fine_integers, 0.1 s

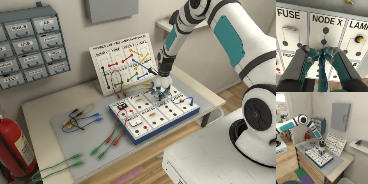R 623 -142 84, 4 4 -100, -70 -71 -5, 10, tips 0 -15 142, 18 -6 149, 10 10 145, -6 9 143, -18 -6 149. Base. Camera -42 413 811, 66 -41 -63, -52 -85 1
62279,-14192,8371,-28656,11675,-312,1042,0,-1477,14227,1798,-608,14917,1014,991,14533,-609,877,14315,-1773,-568,14851,0,0,0

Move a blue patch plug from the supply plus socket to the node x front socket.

62462,-14097,7782,-28635,11648,-333,2436,0,-2377,14327,2067,-729,14993,1514,1691,14533,-1031,1391,14386,-2473,-868,14851,-6,11,-1
